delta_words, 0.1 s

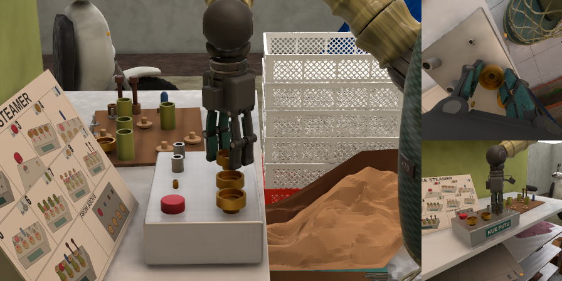R 25 461 1159, 0 100 1, 67 0 -74, 45. Camera 581, -1 35 94, 100 2 0

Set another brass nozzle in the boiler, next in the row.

R down 5 close 8
